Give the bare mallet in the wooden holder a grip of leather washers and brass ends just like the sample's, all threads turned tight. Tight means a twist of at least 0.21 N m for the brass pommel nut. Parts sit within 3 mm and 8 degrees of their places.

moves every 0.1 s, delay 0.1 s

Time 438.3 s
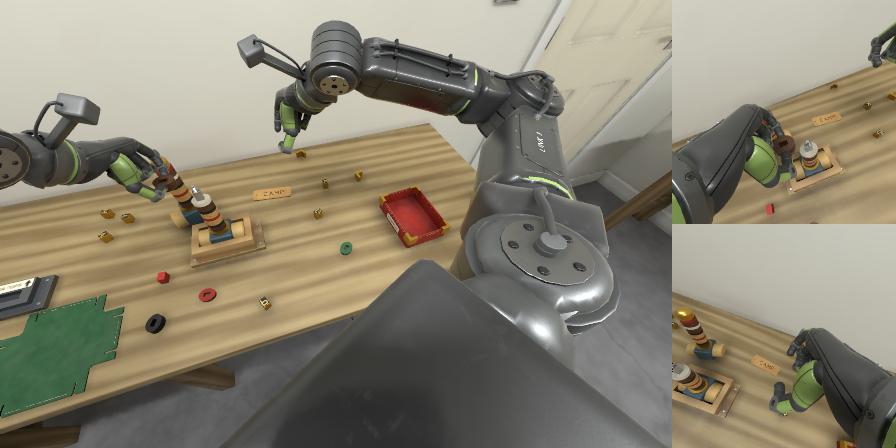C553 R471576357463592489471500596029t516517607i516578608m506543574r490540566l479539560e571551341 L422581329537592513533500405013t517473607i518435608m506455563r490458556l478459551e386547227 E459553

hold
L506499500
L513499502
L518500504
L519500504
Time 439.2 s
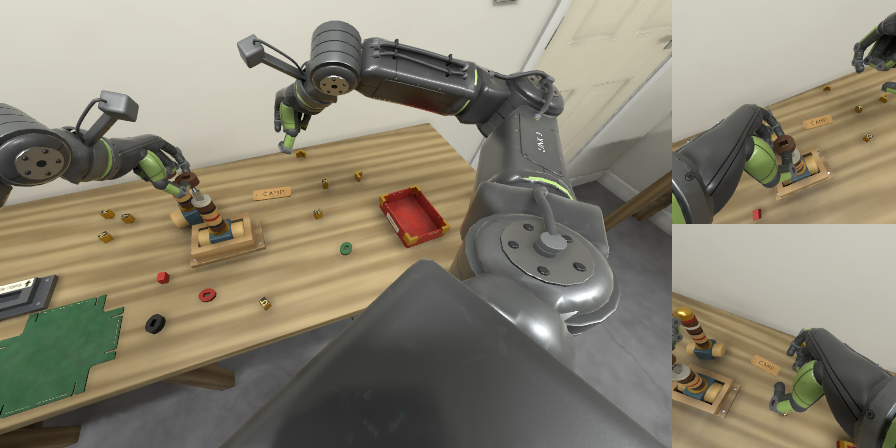C553 R471576357463592489471500596029t516517607i516578608m506543574r490540566l479539560e571551341 L431582331537592513533500405013t518473607i518435608m506455563r490458556l478459551e388547233 E459553

L500509498e500503500
L500512498
L500513499
L500514498
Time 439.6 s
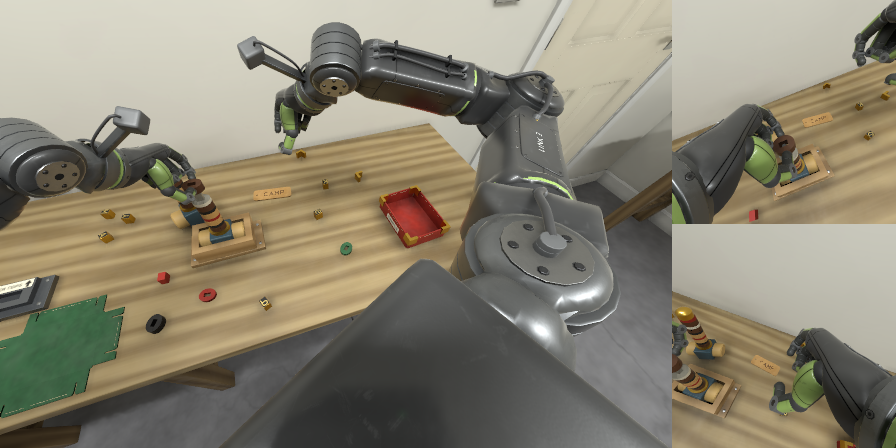C553 R471577356463592489471500596029t516517607i516578608m506543574r490540566l479539560e571552341 L432586331537592513533500405013t518473607i518435608m506455562r490457556l478459551e388549233 E459553

L500511498
L500507499
L500503499
hold
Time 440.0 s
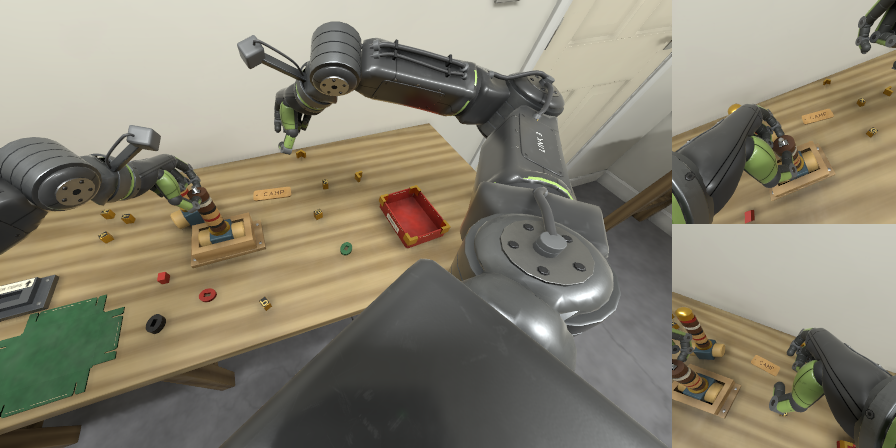C553 R471577357463592489471500596029t516517607i516578608m506543574r490540566l479539560e571552341 L432592331537592513533500405013t518473607i518435608m506455562r490457556l478459551e388552233 E459553

hold
L500499498500501500500t500497498i500505498
Lt500501500i500501500
Lt500502500i500498500
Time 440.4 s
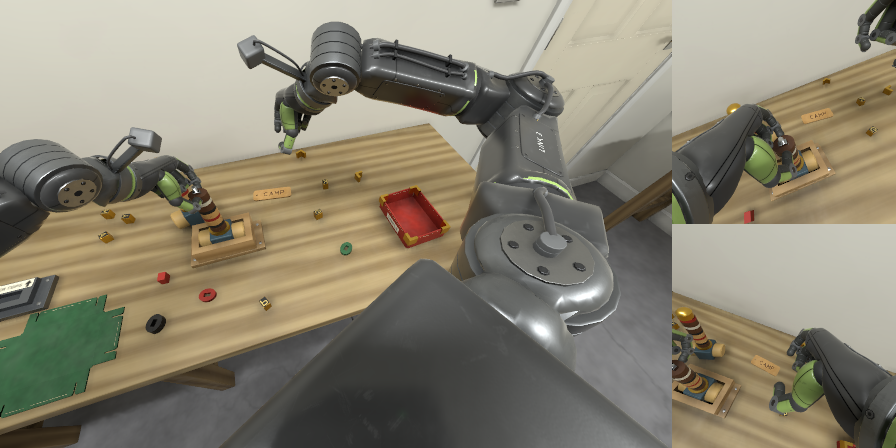C553 R471577357463592489471500596029t516517607i516578608m506543574r490540566l479539560e571552341 L432592331537592512532500405013t518473607i517435608m506455562r490457556l478459551e388552233 E459553

L500498499t499505500i500496500
Lt499509500i499489499m500501503r500501502l500501502
Lt498510501i499489499m500501507r500502506l500501504
Lt499505500i499493499m500501508r500501505l500501503
